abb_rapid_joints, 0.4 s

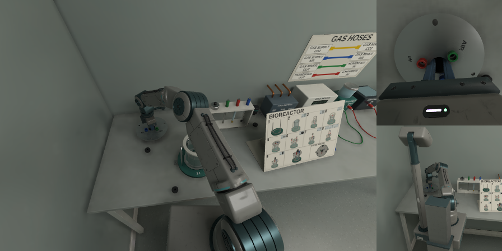R joints -21 66 28 60 -31 60 -68, 617 372 26, 1 -1 -100, -89 -46 0, 17. Torso joints 574. Base. Camera 3 151 734, 67 0 -74, 1 -100 0
MoveAbsJ [-20.9,66.4,27.9,60.0,-30.5,60.0,-68.1], vmax, fine, tool0;
g_MoveTo 17.2;
Set_torso [573.7];
Set_base [0.0,0.0,0.0];

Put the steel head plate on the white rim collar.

MoveAbsJ [-20.3,62.5,27.9,62.9,-29.2,60.8,-65.1], vmax, fine, tool0;
g_MoveTo 31.2;
Set_base [0.1,0.0,0.0];
